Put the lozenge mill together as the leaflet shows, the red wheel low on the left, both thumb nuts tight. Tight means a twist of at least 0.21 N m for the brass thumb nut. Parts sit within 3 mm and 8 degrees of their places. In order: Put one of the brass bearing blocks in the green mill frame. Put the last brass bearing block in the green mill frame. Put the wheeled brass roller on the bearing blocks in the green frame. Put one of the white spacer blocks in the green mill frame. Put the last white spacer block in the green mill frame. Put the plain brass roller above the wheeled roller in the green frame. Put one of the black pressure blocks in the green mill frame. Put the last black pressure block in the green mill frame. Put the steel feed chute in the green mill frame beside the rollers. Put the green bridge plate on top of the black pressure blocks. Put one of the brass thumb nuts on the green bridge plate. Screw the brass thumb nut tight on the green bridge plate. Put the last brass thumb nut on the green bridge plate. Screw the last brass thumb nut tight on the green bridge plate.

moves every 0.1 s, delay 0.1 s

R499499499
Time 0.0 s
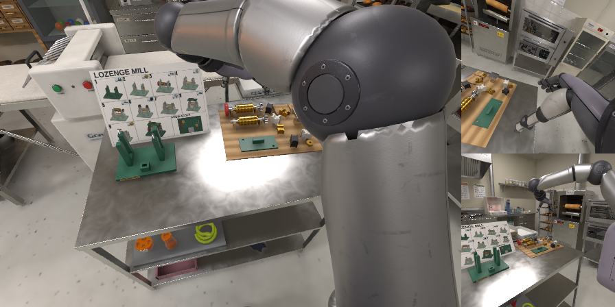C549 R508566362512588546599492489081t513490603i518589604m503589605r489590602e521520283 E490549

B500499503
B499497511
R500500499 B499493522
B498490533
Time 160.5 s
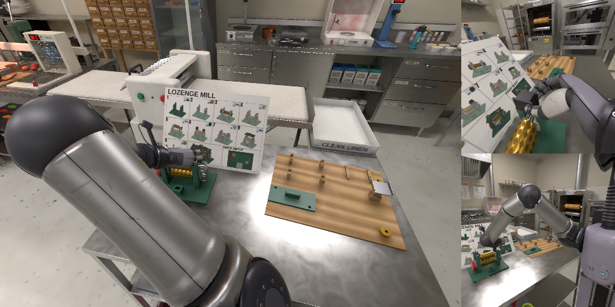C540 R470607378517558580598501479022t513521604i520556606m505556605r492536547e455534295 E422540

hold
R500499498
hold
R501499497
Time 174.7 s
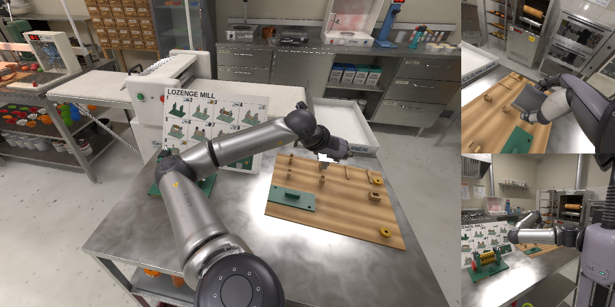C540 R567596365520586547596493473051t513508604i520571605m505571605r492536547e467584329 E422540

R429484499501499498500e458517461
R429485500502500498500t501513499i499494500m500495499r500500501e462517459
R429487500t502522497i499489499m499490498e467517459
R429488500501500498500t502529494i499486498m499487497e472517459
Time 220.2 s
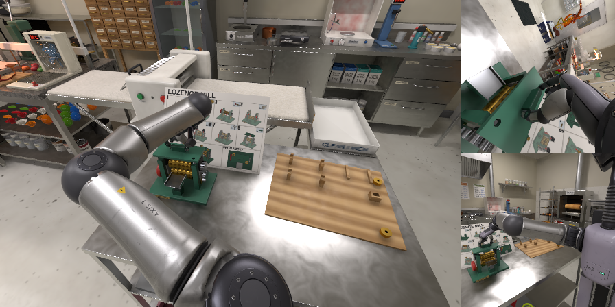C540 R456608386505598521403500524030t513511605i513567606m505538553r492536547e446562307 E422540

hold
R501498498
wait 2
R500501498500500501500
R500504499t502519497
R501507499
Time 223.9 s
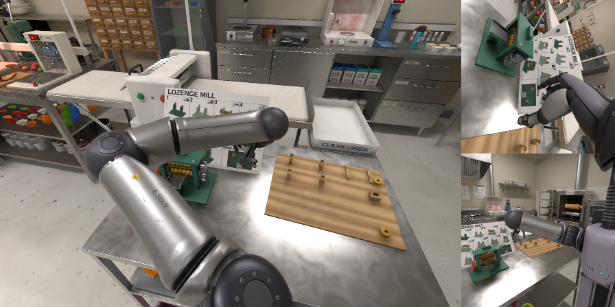C540 R513603366515598513442498582045t513500605i513578606m505537562r492534555e454557315 E422540

R568509476498525503500
R567510476498525504500
R567510477498524505500
R567511477498524505500
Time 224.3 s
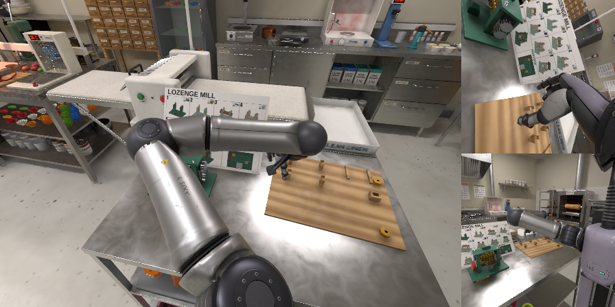C540 R536606358515599506468499595045t513500605i513578606m505537562r492534555e467557325 E422540

R567512477499524506500
R566514476499524506500
R565515476500525505500
R565517476500525505500
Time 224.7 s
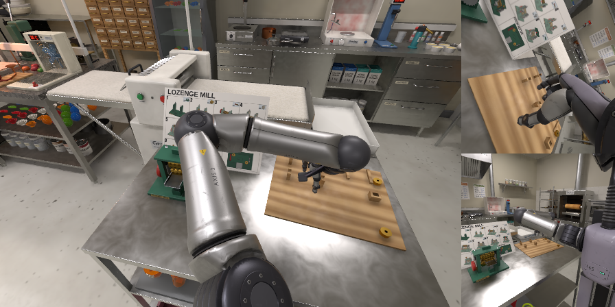C540 R558610351508600501496499600045t513500605i513578606m505537562r492534555e486559334 E422540

R565518476500525504500
R565520476501524504500
R564522476501524503500
R563525477501525502500
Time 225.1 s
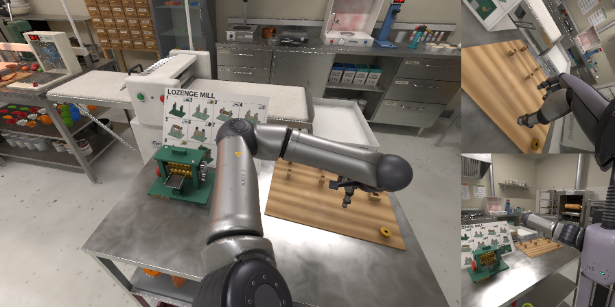C540 R580616343503600500524500597045t513500605i513578606m505537562r492534555e505566338 E422540

R562527477501525501500
R559530479501525501500
R554532480501523500500
R544529484500520499500
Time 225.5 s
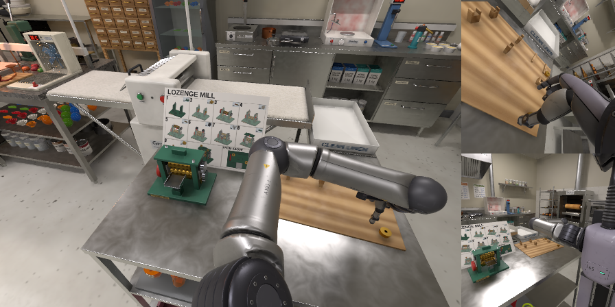C540 R601625335499600500550500586045t513500605i513578606m505537562r492534555e522577336 E422540

R532523488500515499500
R518514493500509499500
R508506497501505499500
hold
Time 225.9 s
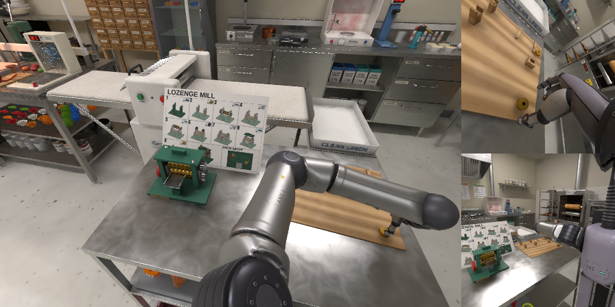C540 R613634331499600500566501575045t513500605i513578606m505537562r492534555e530583333 E422540

hold
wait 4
R498499500
hold
hold
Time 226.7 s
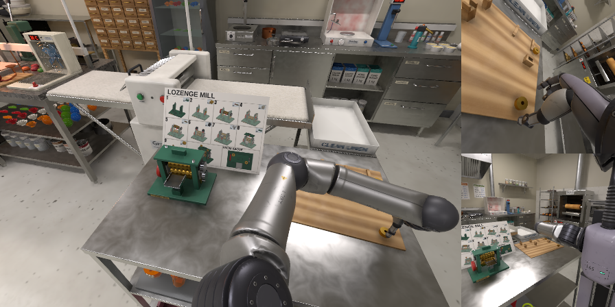C540 R614634331500600501567500574045t513500605i513578606m505537562r492534555e530584333 E422540

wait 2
Rt500499500i501502500m500500504
Rt500496500i503505500m499503519
Rt500492499i505508499m499522536
Rt500491499i506508499m500544537
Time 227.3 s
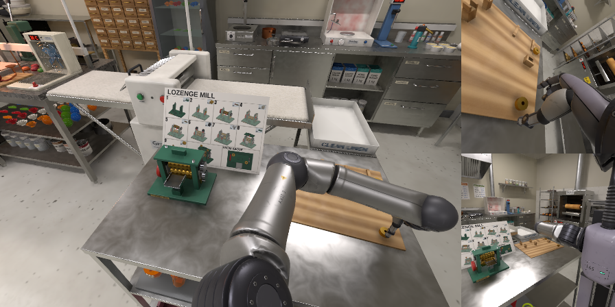C540 R614634331500600501567500574048t513498605i514581606m505536569r492534555e530584333 E422540

Rm501547522
Rm501530505
Rm501515500
hold
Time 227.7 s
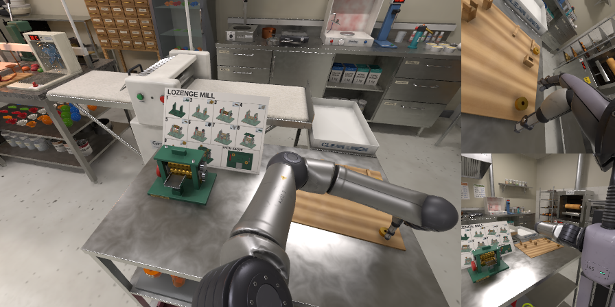C540 R614634331500600501567500574081t513490603i520589604m505584606r492534555e530584333 E422540

Rm500503500
hold
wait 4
R499507499t500504501i500497501m500499500
R500515499499500500500t500514501i500488501m500490500
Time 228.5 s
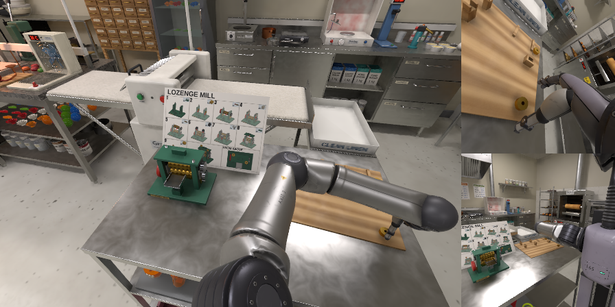C540 R614635331500600501567500574081t513490603i520589604m505589605r492534555e530584333 E422540

R500521499t500516501i500486501m500488500
R500521500t500512500i500489500m500489500
R500518500t500511500i500490500m500488500
R499515499t500507500i500497500m500489500
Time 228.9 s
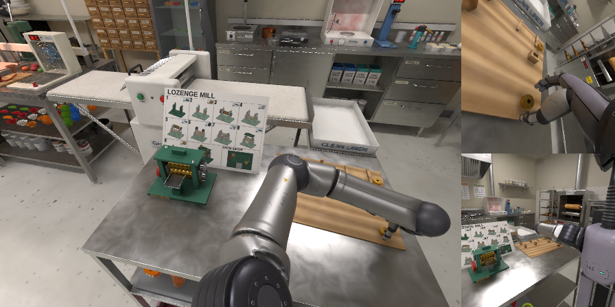C540 R614641331500600500567500574057t513506605i520574606m505577605r492534555e531585332 E422540

R499510499i500497500m500495500
Rt500501500i500500499
Rt500507499i500497499m500498499
Rt500502500m500496500
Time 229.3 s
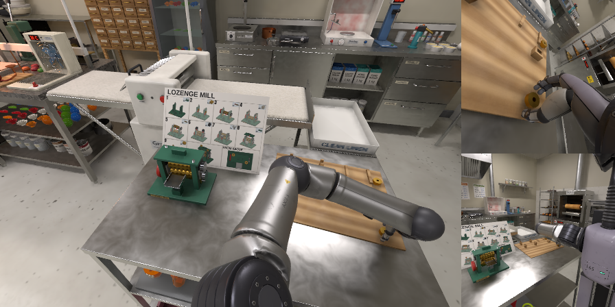C540 R614645331500600500567500574045t513512605i520570605m505569605r492534555e531586332 E422540

Rt500509500i500490500m500488500
Rt500503500i500488500m500489500
Rt500503500m500495500
Rt500503500i500496500m500497500
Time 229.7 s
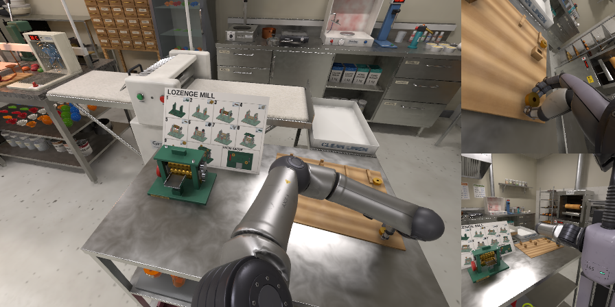C540 R614645331500600500567500574027t513519604i520559605m505558605r492534555e531586332 E422540

Ri500498500m500498500
R499497499t500501500i500501500
R499489499t500506499i499497500m500497499
R499479499t501513497i499494499m500494498r500500498
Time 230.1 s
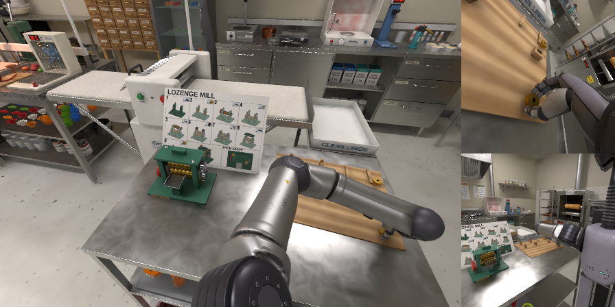C540 R614645331500600500567500574026t513519605i520558605m505557606r492534555e531586332 E422540

R499469499t501518495i499491498m500491497
R499467499r500500497
R499475499t501519494i499490497m499489496
R499486500r500500498
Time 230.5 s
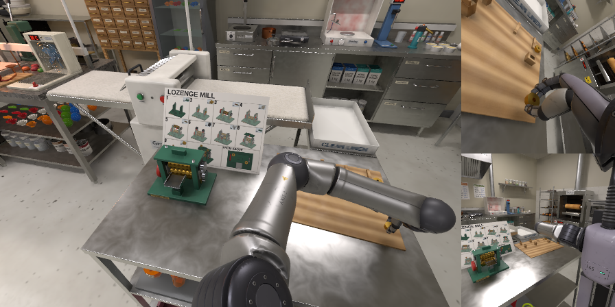C540 R614635331500600500567500574022t513522604i520556605m505557605r492534552e530584332 E422540

Rr500500498
Rt501516496i499492498m500490497r500500498
Rt501514496i499493498m501492497r500500498
Rt501513497i499494499m501493498r500500498
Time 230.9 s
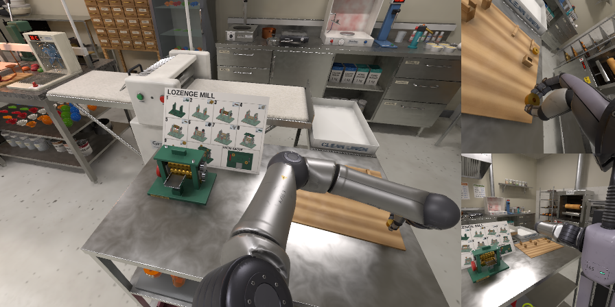C540 R614633331500600500567500574021t513522604i520555605m505556605r492534550e530583333 E422540

R495495501500497500500t500509498i499496499m500495498r500501498
R487488503500493500500t500507498i499497499
R476478507500488500500t500505499i499498500m500496499
R465470511501483500500t500504499m500497499r500501501
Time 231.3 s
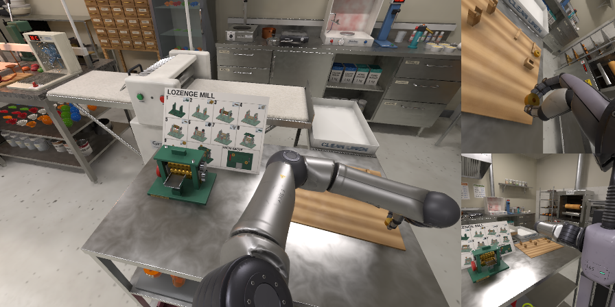C540 R612632332500600500564501577023t513521604i520556605m505556605r492535548e529583333 E422540

R456465515501479500500t500508498i499497499m500495498
R450465518501477500500r500501500
R446467519500476501500
R443471520500476501500t500512497i500495499m500494498e464475506
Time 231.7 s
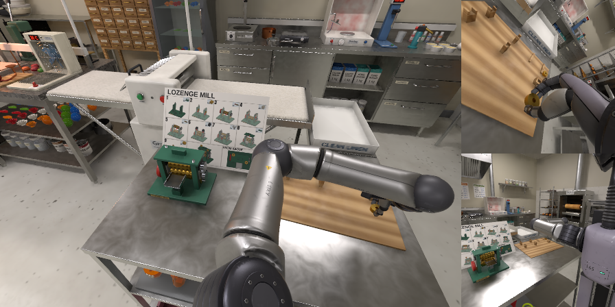C540 R598621337500600500544500590023t513520604i520556605m505556605r492536549e522577336 E422540

R442473520500476501500t501517495i499492498m500492497e460476505
R441475521501475501500t501518495m500491497r500500499e460474502
R440477521500475501500e459479500
R439479521500475501500t501516496e459479497
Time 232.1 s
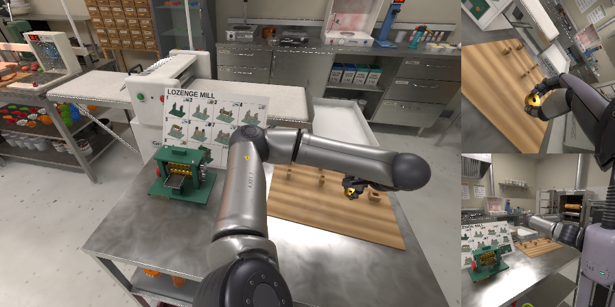C540 R579612344499600501518500598022t513521604i520555605m505556605r492536548e509569338 E422540

R438481521500476501500t501515496i499493498m500492497e457482495
R438482521500476501500t500513497i499494499m500493498
R438483521500475501500t500511498i499495499m500494498
R438485521500475502500t500510498i499496499e459481487
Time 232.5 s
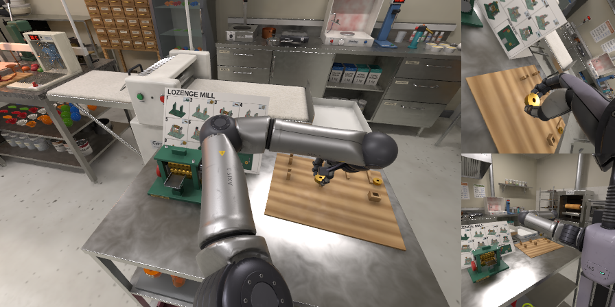C540 R559606352499600500490500599022t513521604i520555605m506556606r492536547e494563337 E422540

R438486522500475502500t500509498m500495498e461474482
R438487522500476502500t500507498i500498499m500496498e464467477
R439486522500476501500t500505499m500497499r500500501
R439487521500476501500e471474476
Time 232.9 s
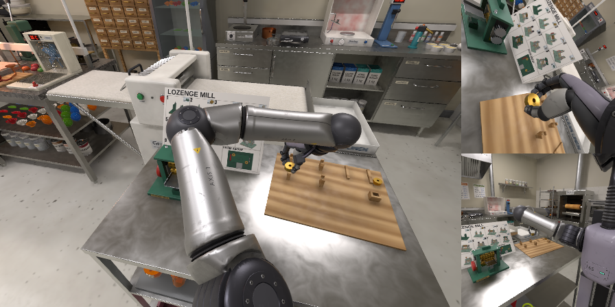C540 R539602359497600499462499593023t512520604i520556605m506556605r492536547e481555331 E422540

R439489521500476500500t501509498i499496499m500495498e473478476
R438490522500476501500t501514497i499494499m499492498
R438490522500476501500t501515496m499492497
R437491522500475501500t501515496i499494498r500500499
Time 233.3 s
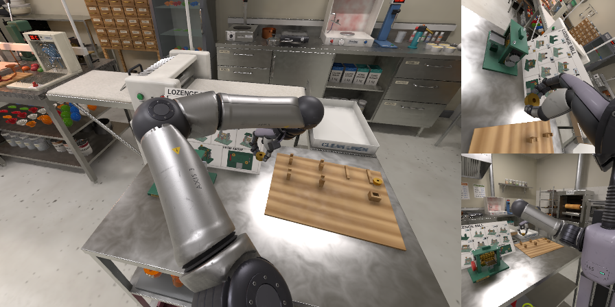C540 R519599367497600498438500579022t513521604i520555605m505556606r492536548e471547323 E422540

R437493522500475501500t501512497i499495498m500493497e483499487
R437494522500476501500t500510498i499496499m500494498e486502491
R438496521500476501500e488504494
R438496521500476501500e492503496
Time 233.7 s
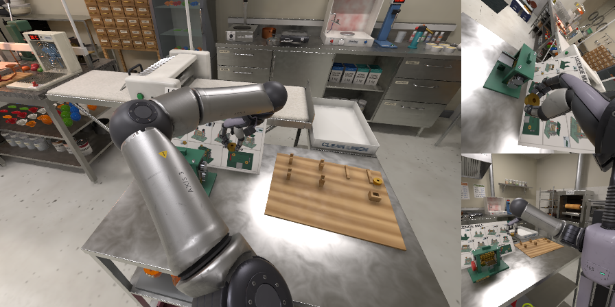C540 R498596375497600497418499558022t513521604i520555605m505556605r492536547e465546318 E422540

R438498521500476501500e495505499
R438499521500476501500t500509498i500496499m500495498e498507503
R438501521500476501500t500508498i500497499e501510507
R438503521500476501500t500507498e505511511
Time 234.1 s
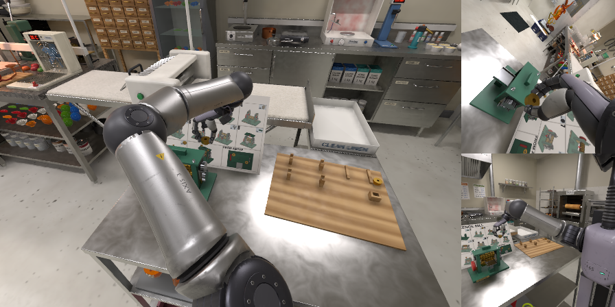C540 R477596382498600495406499533022t513521604i520555605m505556605r492536547e462547317 E422540

R438505521500476501500t500507499m500496499e508516515
R439508522500476501500t500509498m500495498e514521521
R443512521500477501500t500513497i499495499m500493498e519528526
R448515519500479501500
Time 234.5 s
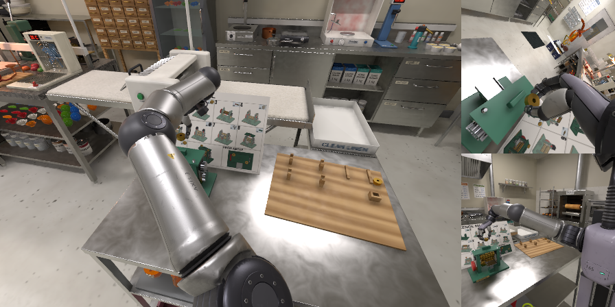C540 R457599390499600494400500505023t513520604i520555605m505556605r492536547e464552322 E422540

R460517514500483501500t500512497
R475518507t500510498i500496499m500494498
R489515503t500509498i500497499m500495498
R497509500501499501500t500508498
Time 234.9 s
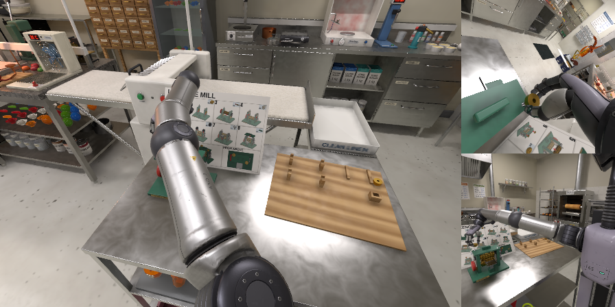C540 R444605394500600493401499487022t512521604i520555605m505556606r492536547e472562330 E422540

Rt500507499i499498500m500496499
Rr500500501
Rm500495498
Rt500506499m501496498
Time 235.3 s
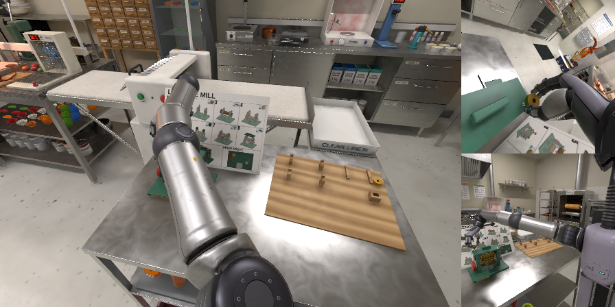C540 R443607395499600494401499486023t512521605i520556606m505556606r492536548e473564330 E422540

Rt500505499i500498499r500499501
Rt500504499i500499499m500497499r500499502
Rt500503499m500498499r500499502
Rt501505499m500497499r500500502
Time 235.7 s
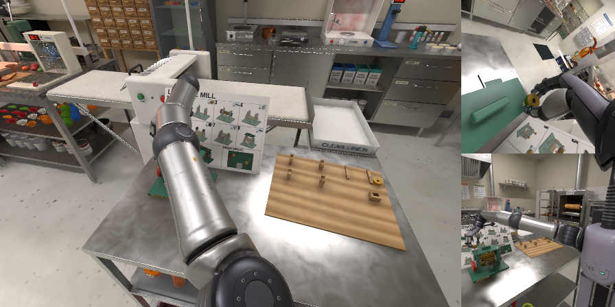C540 R443607395499600494401499486023t512520605i520555605m505556605r492535549e473564330 E422540

R501499498t501509498i499497499m500495498
R501499497t501514497i499495499m500493498r500500499
Rt501518495i499493498m499491497r500500498
Ri499492498
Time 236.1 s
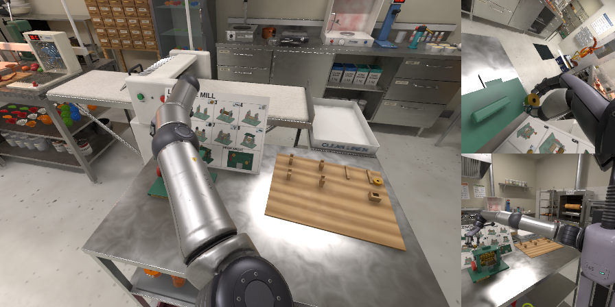C540 R443607395499600494401499486022t513521604i520555605m505556605r492535550e472564330 E422540

Rt501515496i499493499r500501498
Rt501513497i499494499m500492497
Rt500512497
Rt500509498i500496499m501494498r499501499
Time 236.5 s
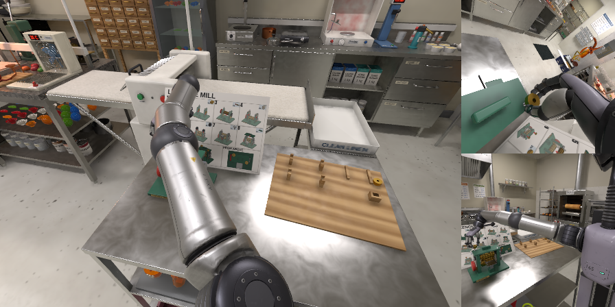C540 R443607395499600494401499486022t513521604i520555605m505556605r492536548e472564330 E422540

R501501499t500507499i500497499m500496499
R501504499501500500500t500505499i500498499
R501505499t500504499i499499500m500497499r500499502
R501505498t500504499r501498503
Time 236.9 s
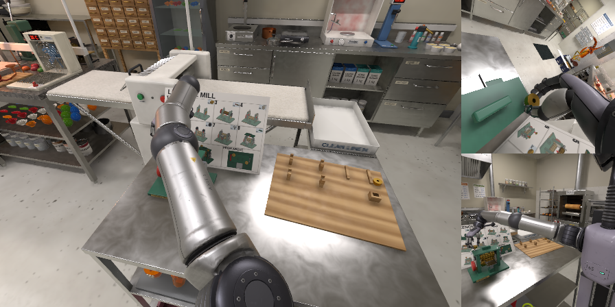C540 R444608395499600494401499486023t513520605i520555605m505556606r491537547e472564330 E422540

R500504498
R500503498t500506499i500498499
R500502499
Rt500509498i500497499m500496499
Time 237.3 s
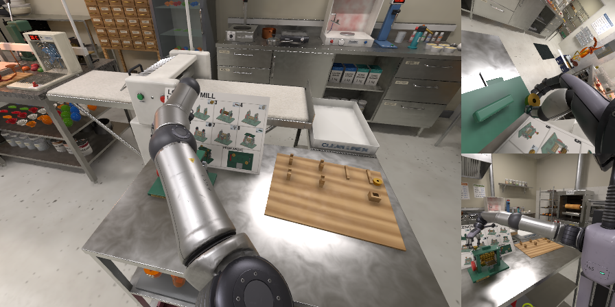C540 R443609395499600494401499486023t512520605i520555605m505556605r492535550e471564330 E422540

Rt501512497i499496499m500494498r500501499
Rt501514497i499495499m500493498r500501498
Rt501514497
Rr499501498
R500501499500509500500t501513497
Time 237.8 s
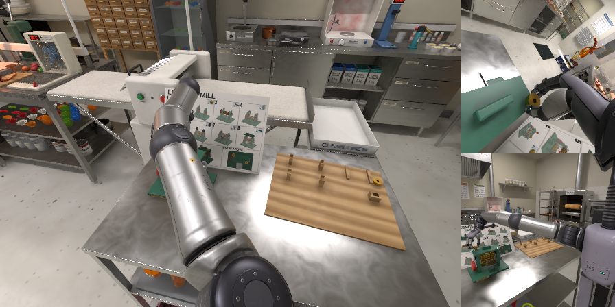C540 R443609395499600494401499486022t513521604i520554605m506556605r492536548e471564330 E422540

R499501499500525500500t501511497i500497499m500494498e472487480
R499501499500541500500t500509498m500495498
R499501499500553499500t500508499i500498500m499496499e454483461
R499501499500560499500
